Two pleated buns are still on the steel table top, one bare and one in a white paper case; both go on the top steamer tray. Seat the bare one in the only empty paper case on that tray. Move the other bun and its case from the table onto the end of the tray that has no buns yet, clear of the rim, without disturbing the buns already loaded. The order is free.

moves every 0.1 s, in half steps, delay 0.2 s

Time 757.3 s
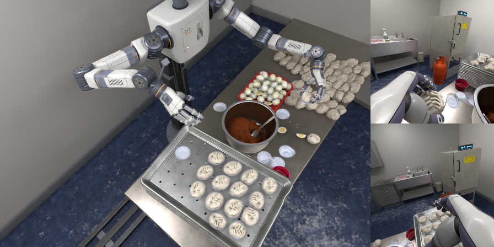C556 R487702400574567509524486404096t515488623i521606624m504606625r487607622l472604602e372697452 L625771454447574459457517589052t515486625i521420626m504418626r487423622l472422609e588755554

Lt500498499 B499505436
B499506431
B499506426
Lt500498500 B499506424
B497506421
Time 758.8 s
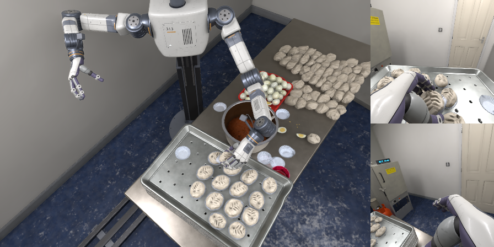C556 R377702441558567453448486416096t515488623i521606624m504606625r487607622l472604602e335697559 L512771379434574510534517593053t515487624i521420626m504419626r488424622l472423609e559755476

B498502469
B498501479
B499500489
hold
hold
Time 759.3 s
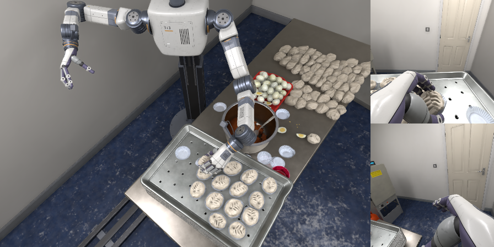C556 R366702452553567447440486422096t515488623i521606624m504606625r487607622l472604602e336697575 L494771377435574517543517589053t515487624i521420626m504419626r488424622l472423609e550755469

hold
hold
hold
hold
L487498501500496500500
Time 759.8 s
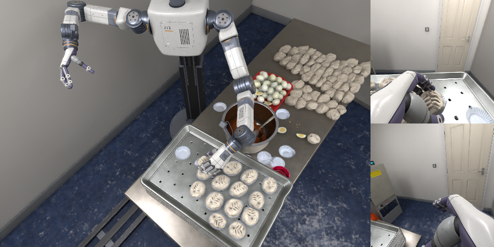C556 R366702452553567447440486422096t515488623i521606624m504606625r487607622l472604602e336697574 L495771377435574517543517589053t515487624i521420626m504419626r488424622l472423609e550755469

L469500500500490500500
L446502500501480497500
L432500499501470497500
L426498501499464498500
L428496501500462500500
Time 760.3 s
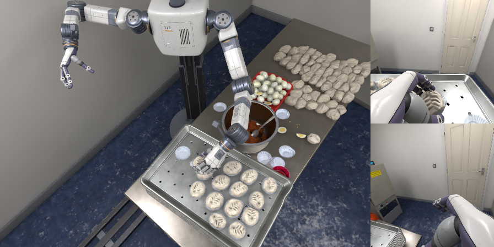C556 R366702452553567447440486422096t515488623i521606624m504606625r487607622l472604602e336697574 L486772376435575509531516594053t515487624i521420626m504419626r488424622l472423609e548759471

L431498502500462500500
L433500501499462498500
L430508500499460498500
L427518499499462498500e444516508
L428542501500468500500e463504501
